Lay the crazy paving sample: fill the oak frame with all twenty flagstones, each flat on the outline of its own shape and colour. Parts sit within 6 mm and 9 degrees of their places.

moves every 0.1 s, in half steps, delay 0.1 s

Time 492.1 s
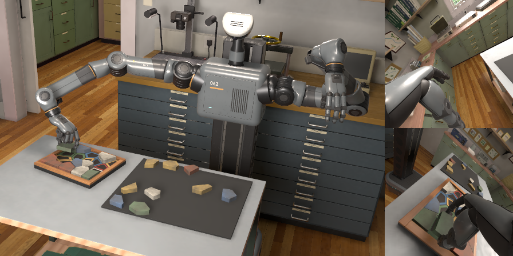C525 R383735682494600499590506457036t517510623i527580625m506545563r486543556e429661737 L626656615499600501503499600096t517513622i529394623m506393625r482393621e678670680

R500502500
R500504500
R502508498
R502510500
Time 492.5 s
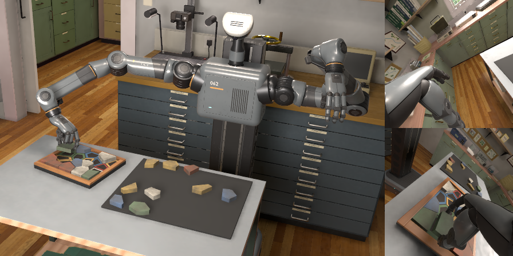C525 R383736681493600498590505457036t517510623i527580625m506545563r486543556e429661738 L626656615499600501503499600096t517513622i529394623m506393625r482393621e678670680

R502508502
R502508502
R502508500
R502508500
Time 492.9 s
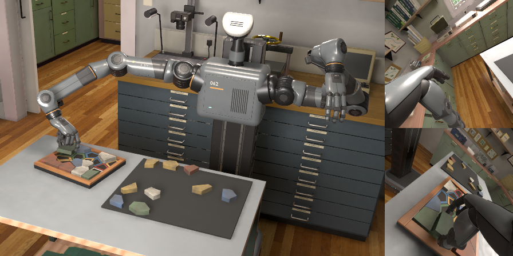C525 R384738682493600498590505457036t517510623i527580625m506545563r486543556e429661738 L626656615499600501503499600096t517513622i529394623m506393625r482393621e678670680

R500508500
R500508502
R499508506
R499506506
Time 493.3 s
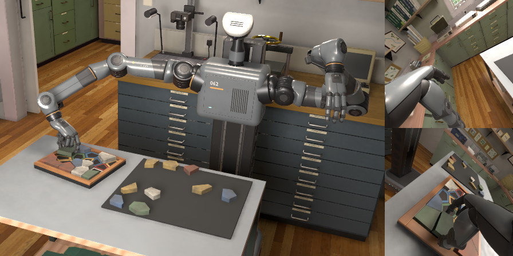C525 R384740682493600498590505457036t517510623i527580625m506545563r486543556e429662738 L626656615499600501503499600096t517513622i529394623m506393625r482393621e678670680

hold
R500502502
Re499496496
hold
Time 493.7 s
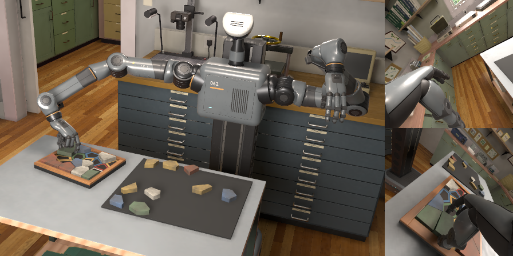C525 R384741682493600497590505457036t517510623i527580625m506545563r486543556e429663738 L626656615499600501503499600096t517513622i529394623m506393625r482393621e678670680

hold
Rt501506500i500494499
R500500500t500502500i500498500
Rt500499500i500501500
R500498500t500499500i500501500
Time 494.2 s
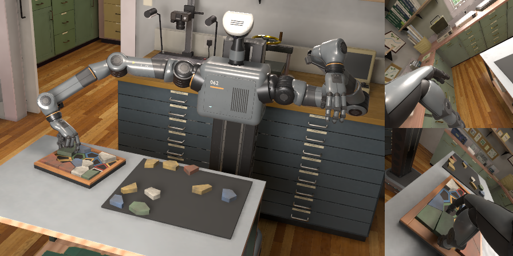C525 R384741682494600498590505457036t517510623i527580625m506545563r486543556e429662737 L626656615499600501503499600096t517513622i529394623m506393625r482393621e678670681

R500492500t500498500i500502500
R500486500t500498500i500503500
R500478500t500495500i500507500m500500502r500499502
R500472498t500490500i501511500m500499506r500498505
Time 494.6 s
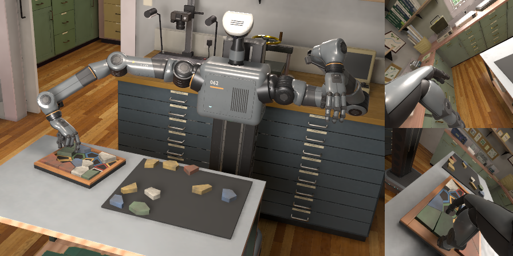C525 R383740683493600498590505457039t517508623i527582625m506545563r486543556e429661738 L626656615499600501503499600096t517513622i529394623m506393625r482393621e678670681

R506470499t500491500i501511500m500498507r500497506
R516474499500498500500m500499507r500498507
R538482495500496498500m500500506r500499505
R559492491500492498500r500500504
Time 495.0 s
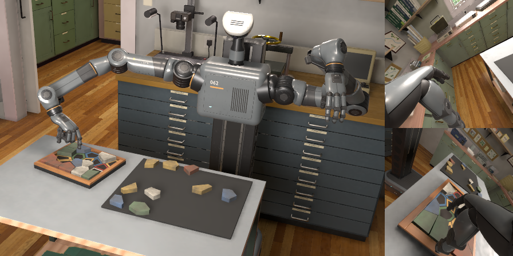C525 R385734683493600498590505457055t516498623i528595625m506543570r487540563e430658740 L626656615499600501503499600096t517513622i529394623m506393625r482393621e678670680

R583498491500488498500
R602498489500486498500
R614498487501486496500
R619500486501486496500
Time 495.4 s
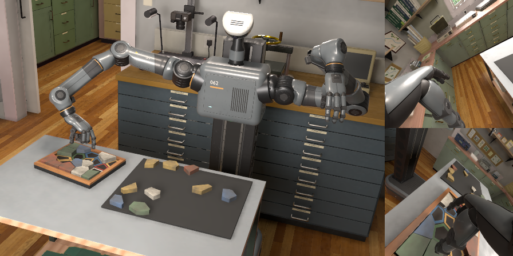C525 R402732680494600498593505464056t516497623i528595625m506544574r487540566e432651747 L626656615499600501503499600096t517513622i529394623m506393625r482393621e678670680

R617500485501486496500m500500501
R618502488501484496500
R619502486501484496500
R619500486501486494500
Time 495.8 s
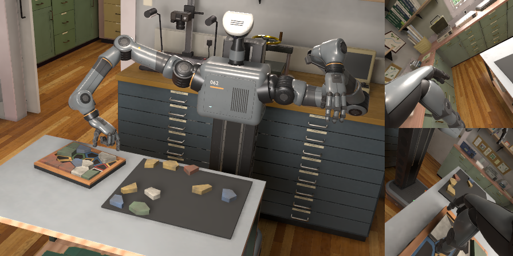C525 R428732677496600498597503475056t516497623i528595625m506543575r487540566e435646752 L626656615499600501503499600096t517513622i529394623m506393625r482393621e678670681

R619500486501484494500
R621500486501484496500
R619500486501486496500
R618500488501486496500
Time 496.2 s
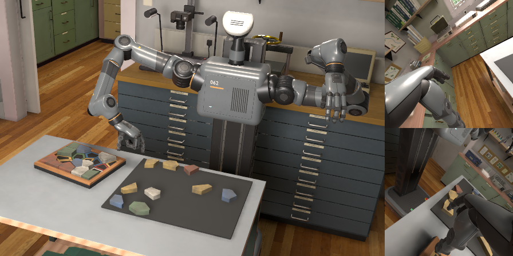C525 R451733674499600498599501486056t516497623i528595625m506544575r487540566e434647751 L626656615499600501503499600096t517513622i529394623m506393625r482393621e678670681

R614500487501484496500
R610500486501484496500e486520453
R596502487500488498500
R579504488500490498500
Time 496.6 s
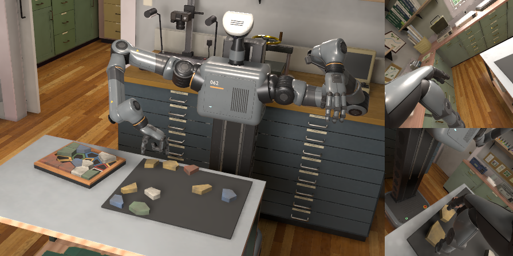C525 R479733671501600500600499498056t516497623i528595625m506544575r487540566e431651744 L626656615499600501503499600096t517513622i529394623m506393625r482393621e678670680

R554512494500494498500
R535516496500496498500
R516518499
R504518499
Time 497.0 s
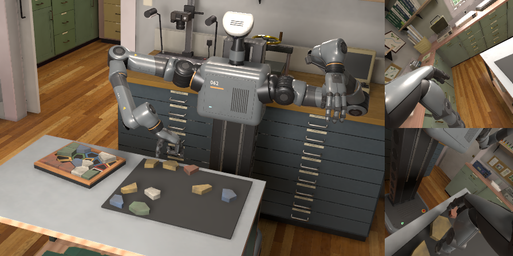C525 R493735669501600500600499504056t516497623i528595625m506544575r487540566e430655735 L626656615499600501503499600096t517513622i529394623m506393625r482393621e678670680

R500512500
R500506502
hold
R500500500
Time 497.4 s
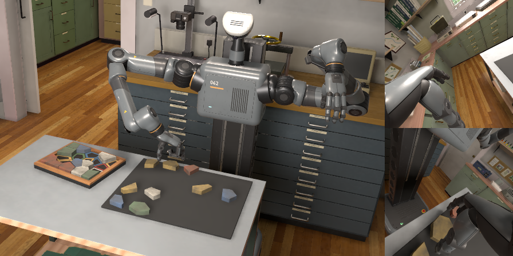C525 R493738669502600500600498504056t516497623i528595625m506544575r487540566e429656734 L626656615499600501503499600096t517513622i529394623m506393625r482393621e678670680

hold
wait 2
R500506498t500504500i500498500
R500512498500498500500t500506500i499496500
R500520498
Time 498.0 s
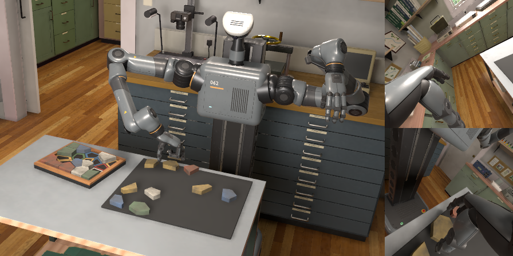C525 R493738669502600500600498504053t517500623i528594625m506544575r487540566e429656734 L626656615499600501503499600096t517513622i529394623m506393625r482393621e678670680

R500522498t500503500i499496500
R498518500t500503500i500498500
R500512500t501507500i500494500m500500498r500500498
Rt500501500i500500499m500501500r500500501
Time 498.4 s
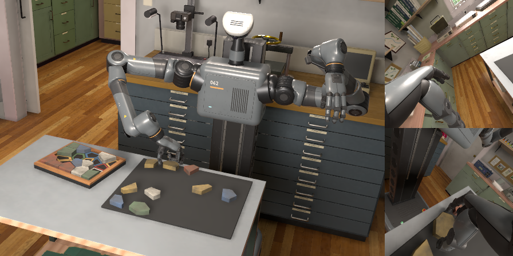C525 R493743668502600500600498505046t517504623i527590625m506544575r487540566e429659732 L626656615499600501503499600096t517513622i529394623m506393625r482393621e678670680

Rt500498500i500499500r500500501
Ri500501500m500500501r500500501
hold
Rt500502500i500497500
Rt500504500i499495500
Rt500504500
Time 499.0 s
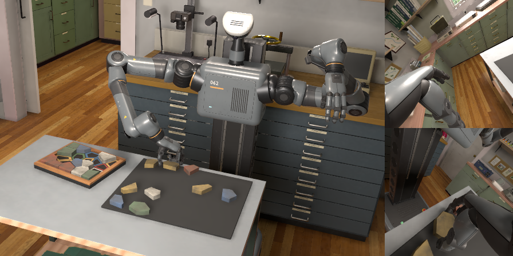C525 R493743668502600500600498505045t517504623i527588625m506544575r487540567e429659731 L626656615499600501503499600096t517513622i529394623m506393625r482393621e678670680

Rt500504500i500495500
Rt500499500i500495500
Rt500500501i500499500
Rt500504500i500496500m500500498r500500499
Rt501509500i500494500m500500497r500500497
Rm500500497
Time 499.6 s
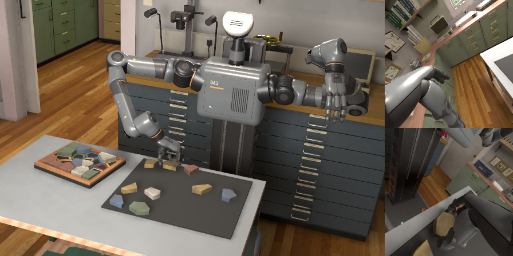C525 R493743668502600500600498505040t517507624i527582625m506544574r487540566e429659731 L626656615499600501503499600096t517513622i529394623m506393625r482393621e678670680

R500492500i499493500m500500497r500500497
R500482502t500507500m500500497r500500497
R500468500i499492499m500500497r500500497
R500460500m500500497r500500497
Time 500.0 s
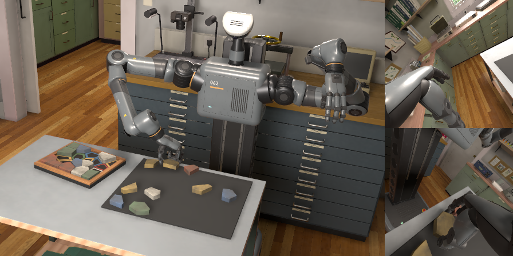C525 R493740668502600500600498505039t516508624i527582625m506544570r487540562e429658732 L626656615499600501503499600096t517513622i529394623m506393625r482393621e678670680

R498458500500498500500
R494464501500492498500t501508500m500500497r500501497
R482474499500482498500
R468486498500468498500t502508500m500500497r500501498
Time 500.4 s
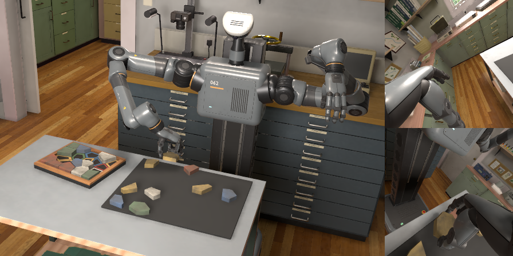C525 R492732668502600500600498509039t516508624i527582625m506544567r487541559e430655734 L626656615499600501503499600096t517513622i529394623m506393625r482393621e678670680

R454496497500452498500
R442500497502442498500m500501498r500501499
R436500496503436496500e500510457
R431500497503432496500e502508456
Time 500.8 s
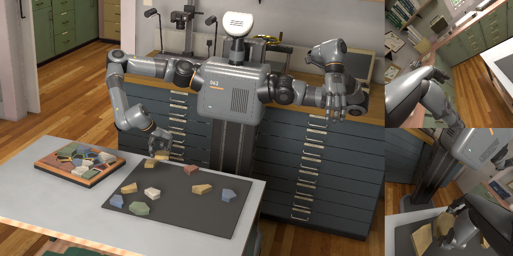C525 R481731668504600501589496545039t517508624i527582625m506545564r487542557e429657730 L626656615499600501503499600096t517513622i529394623m506393625r482393621e678670680

R431500497504430499500e505508452
R433500498504430501500
R431500497504430501500
R431500497504430501500
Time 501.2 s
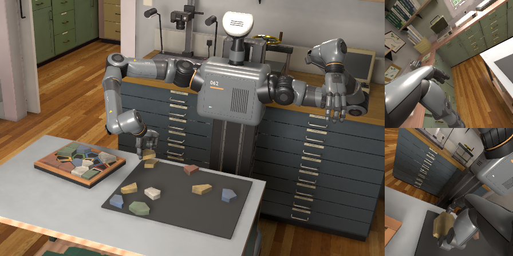C525 R466731668504600506555493583039t517508624i527582625m506545564r487542557e430658721 L626656615499600501503499600096t517513622i529394623m506393625r482393621e678670680

R431500497504430501500
R431500497504430501500
R433500498504430503500
R433500498504428503500e506474489
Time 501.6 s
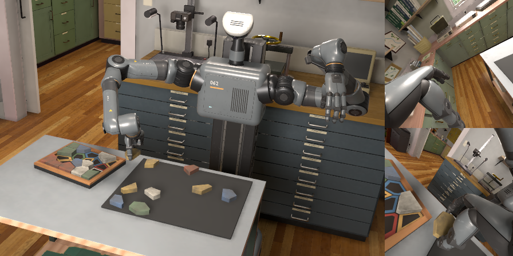C525 R452731667501600510506490599039t517508624i527582625m506545564r487542557e431659715 L626656615499600501503499600096t517513622i529394623m506393625r482393621e678670680

R433498498504430503500e504468499
R431498497504430503500e502470509
R431500499503428505500e498480524
R431500499501428504500e495484536
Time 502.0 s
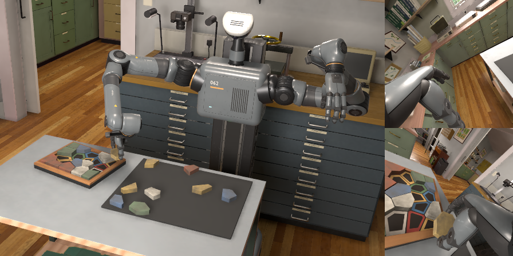C525 R437731667495599511455488588039t517508624i527582625m506545564r487542557e432653715 L626656615499600501503499600096t517513622i529394623m506393625r482393621e678670680

R433500500501430504500e495482546
R433498498501430504500e498478553
R433498500501430504500
R431498499501430504500
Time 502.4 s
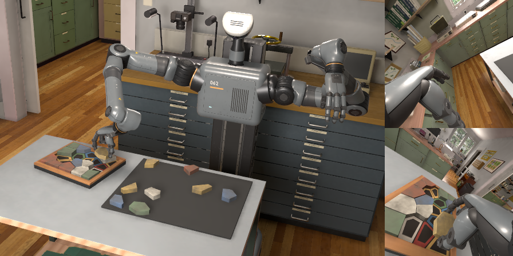C525 R422731667487599508417485554039t517508624i527582625m506545564r487542557e431649725 L626656615499600501503499600096t517513622i529394623m506393625r482393621e678670680

R431498499499430506500
R433500502499428506500
R433498502499428504500
R433498502499430504500
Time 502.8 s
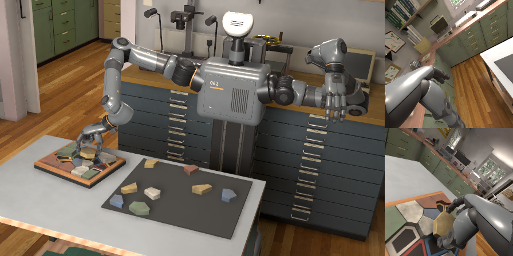C525 R408731666482598501402482512039t517508624i527582625m506545564r487542557e432646742 L626656615499600501503499600096t517513622i529394623m506393625r482393621e678670680

R433498502497430504500
R435500500495434503500
R443500502495442503500
R453502501498452502500
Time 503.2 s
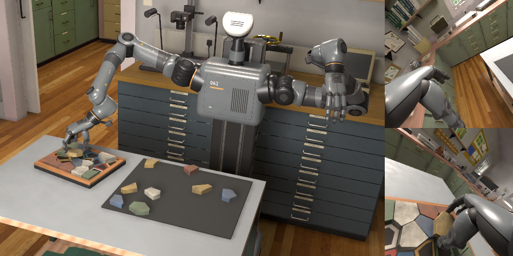C525 R394731666482598492409480462039t517508624i527582625m506545564r487542557e437645757 L626656615499600501503499600096t517513622i529394623m506393625r482393621e678670680

R467504502498466502500
R480506500496478501500
R490508500
R496506499498496500500
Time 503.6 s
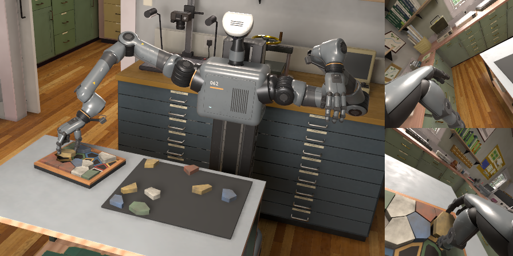C525 R386733666484598485424478439039t517508624i527582625m506545564r487542557e438644759 L626656615499600501503499600096t517513622i529394623m506393625r482393621e678670680

R500504500
hold
R502502500
R502500500t500508500r500501499
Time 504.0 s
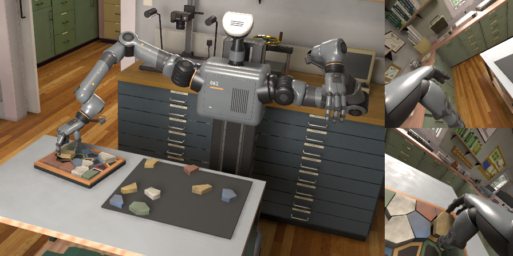C525 R386734666484598485424478438039t517508624i527582625m506545564r487542557e438644759 L626656615499600501503499600096t517513622i529394623m506393625r482393621e678670680

hold
hold
R498500502
R498502502502502500500
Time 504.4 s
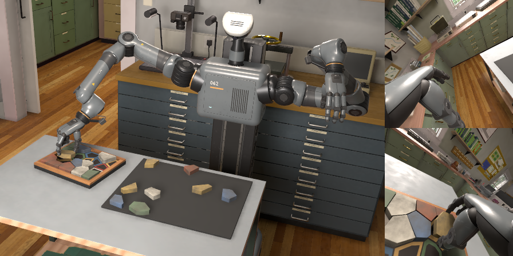C525 R386734666484598485424478438039t516508624i527582625m506545564r486543556e438644759 L626656615499600501503499600096t517513622i529394623m506393625r482393621e678670680

R500506502
R500508500
R500508500
R500508500
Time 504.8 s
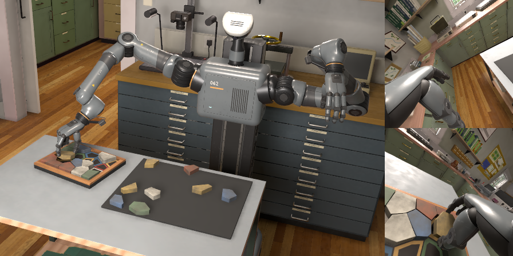C525 R386736666484598486424479439039t516508624i527582625m506545564r486543556e437645758 L626656615499600501503499600096t517513622i529394623m506393625r482393621e678670680

R502508500
R502508500
R502508500
R500508498
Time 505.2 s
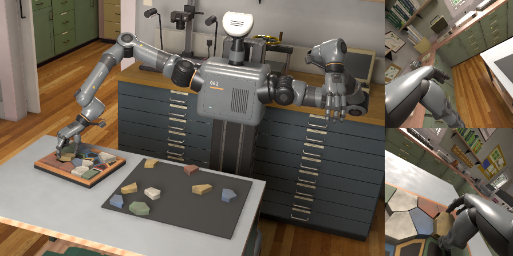C525 R386738666484598486424479439039t516508624i527582625m506545564r486543556e437645757 L626656615499600501503499600096t517513622i529394623m506393625r482393621e678670680

R501508496
R499508494
R499506496
hold
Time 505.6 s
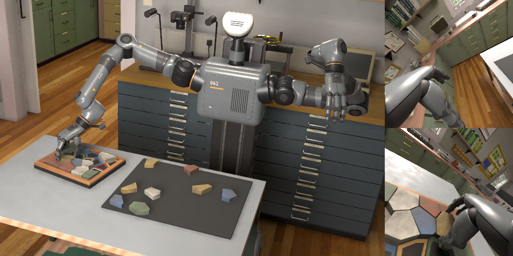C525 R386740665484598486424479439039t516508624i527582625m506545564r486543556e436645755 L626656615499600501503499600096t517513622i529394623m506393625r482393621e678670680

R502500500
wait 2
Rt502508500
Rt502506500i500495500
Rt501502500i500498500
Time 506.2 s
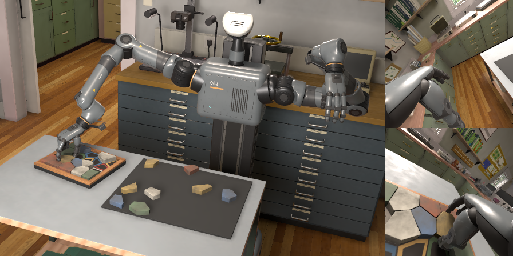C525 R386740665484598486424479439039t516508624i527582625m506545564r486543556e436646755 L626656615499600501503499600096t517513622i529394623m506393625r482393621e678670680

Rt500499500i500501500
Rt499498500i500501500
R500498500t499498500i500501500
R500492500t500497500i500503500m500500501r500500501
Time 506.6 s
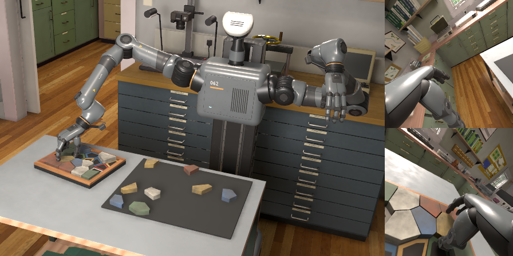C525 R386740665484598486424479439041t516506624i527584625m506545564r486543556e436646755 L626656615499600501503499600096t517513622i529394623m506393625r482393621e678670680

R500486500t501494500i501508500m500499505r500499505
R500480500t501496500m500498507r500497506
R500476500m500499507r500498507
R505474497500498500500t500499500m500500506r500499505
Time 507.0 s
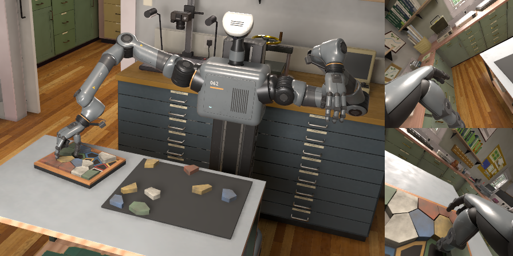C525 R386736665484598486424479439049t517502624i528591625m506543569r487541561e437645756 L626656615499600501503499600096t517513622i529394623m506393625r482393621e678670680

R512476490500496500500r500500504
R525484474500494498500
R545494457503490496500m500500501
R562498440505486497500m500500501
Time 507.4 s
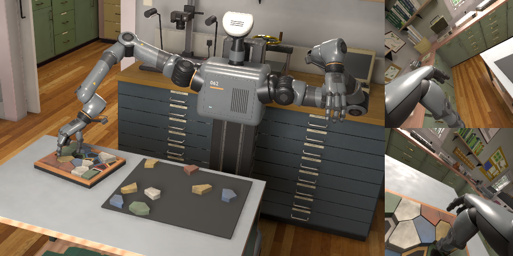C525 R390732661485598486426479436050t516501624i528592625m506544574r487541566e437644758 L626656615499600501503499600096t517513622i529394623m506393625r482393621e678670680

R574500428505484497500
R586502420505480497500
R588502419505480497500
R586500418505480497500e485506436
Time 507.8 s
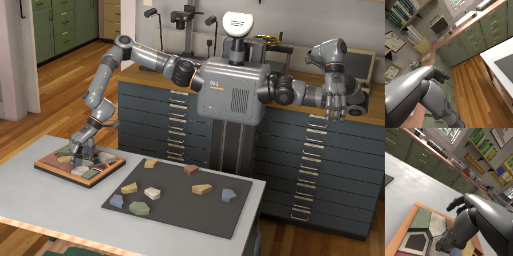C525 R407732646489599488435484426050t516501624i528592625m506544575r487541566e434646750 L626656615499600501503499600096t517513622i529394623m506393625r482393621e678670680

R588498419505480495500
R589498417505480495500
R586502418505480497500
R589500417505480497500
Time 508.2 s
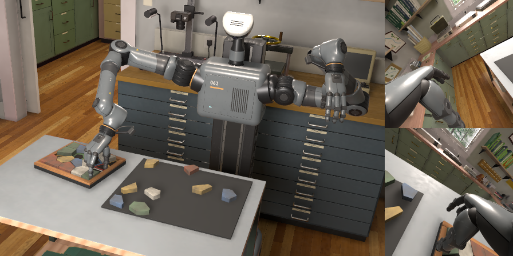C525 R426732628494599490446489417050t516501624i528592625m506544575r487541566e431648735 L626656615499600501503499600096t517513622i529394623m506393625r482393621e678670680

R588500419505480497500
R586500418505480497500
R588500419505480497500e519510412
R588498419504480499500e524510413
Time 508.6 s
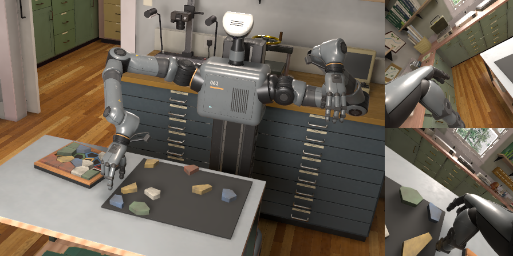C525 R445732610498600494459494409050t516501624i528592625m506544575r487541566e432651717 L626656615499600501503499600096t517513622i529394623m506393625r482393621e678670680

R584500422504482499500e530512416
R571502434504484499500
R559506446502486498500
R540512463500490498500
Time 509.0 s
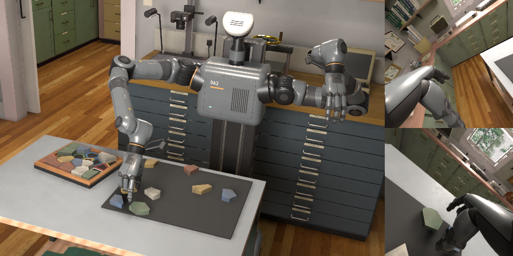C525 R462733594499600498472498404050t516501624i528592625m506544575r487541566e438654698 L626656615499600501503499600096t517513622i529394623m506393625r482393621e678670680

R524516478500494498500
R512518490500498500500
R505516497
R500512500
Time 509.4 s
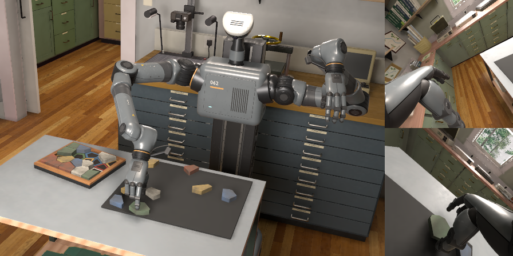C525 R467736589499600499475499403050t516501624i528592625m506544575r487541566e441657692 L626656615499600501503499600096t517513622i529394623m506393625r482393621e678670680

R500506500
hold
hold
hold
R498506500t500504500i499495500
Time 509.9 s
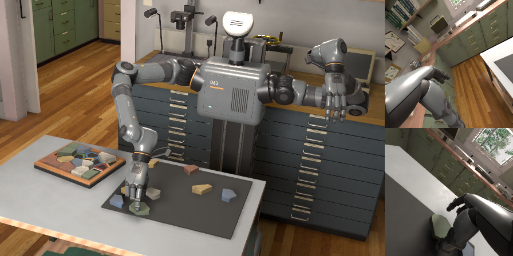C525 R467737589499600498475498403050t516501624i528592625m506544575r487541566e441658691 L626656615499600501503499600096t517513622i529394623m506393625r482393621e678670680

R496514499
R496522499i499495500
R498524500t500503500
R500520502i500497500
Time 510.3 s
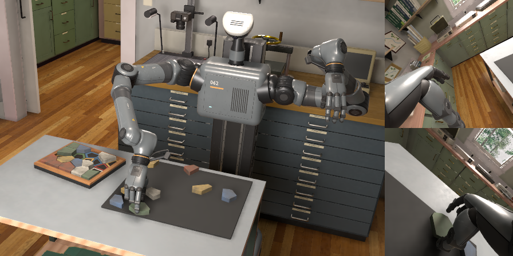C525 R467741589499600498475498403044t517505624i527586625m506544575r487541566e442659690 L626656615499600501503499600096t517513622i529394623m506393625r482393621e678670680

R502514502t500506500i499493500m500500497r500500498
R500506500t500498500i500499500m500501500r500500501
Rt500503500i500498500m500500499r500499500
Rt500499500i500504500m500500502r500500501
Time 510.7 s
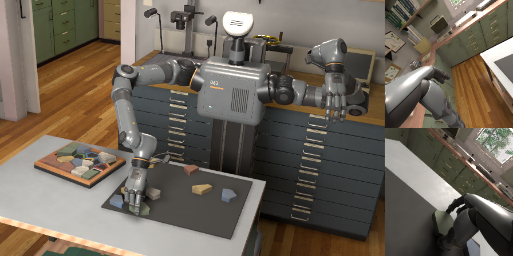C525 R467743589499600498475498403038t517508624i527582625m506544573r487541565e442660690 L626656615499600501503499600096t517513622i529394623m506393625r482393621e678670680

hold
Ri500497500m500500501r500500501
Rt500503500
hold
Ri499495500
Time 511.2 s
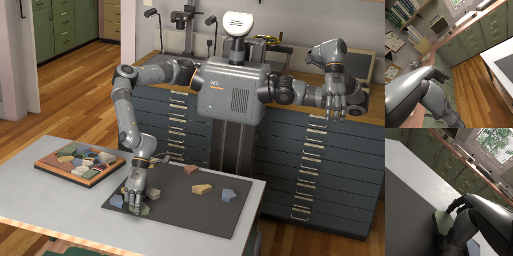C525 R467743589499600498475498403037t517509624i527581625m506544575r487540567e442660690 L626656615499600501503499600096t517513622i529394623m506393625r482393621e678670680

Rt500502500i499495500
Rt500502500i500499500
Rt500501500i500498500r500500499
Rt501505500i500494499m500500497r500500497
R500498500t501506500i500492499
R500492500t500508500i499491499m500500497r500500497
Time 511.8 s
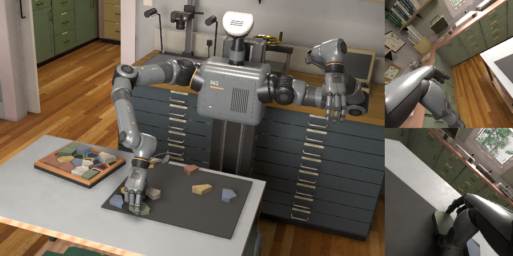C525 R467743589499600498475498403035t517510624i526578625m506544574r487540566e442660690 L626656615499600501503499600096t517513622i529394623m506393625r482393621e678670680

R500484500m500500497r500500497
R502472500t501509499m500500497r500500497
R502466502m500500497r500500497
R497462504m500500497r500500497
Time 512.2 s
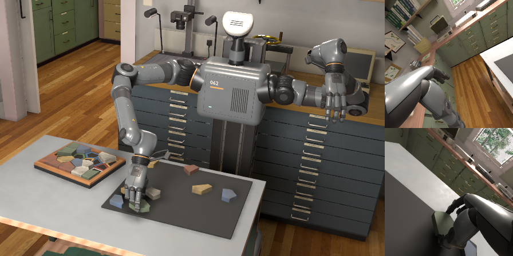C525 R467739589499600498475498403033t516511624i526577625m506544570r487540561e442659691 L626656615499600501503499600096t517513622i529394623m506393625r482393621e678670680

R490466510500504500500
R479476527500510500500m500500497r500501497
R463488544500516500500
R447494565502524498500m500500497
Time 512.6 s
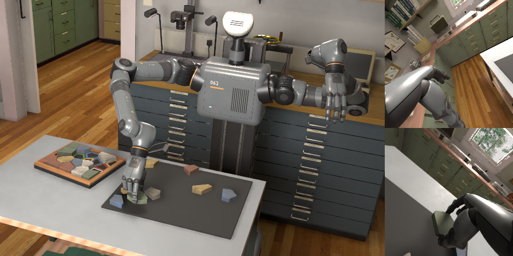C525 R465734592499600498472498404033t516511623i526577625m506544567r487541559e440655694 L626656615499600501503499600096t517513622i529394623m506393625r482393621e678670680

R434496581500530498500m500501498r500501499
R426500592500534500500
R425500596502536500500e479476580
R423500597502536500500e485476579
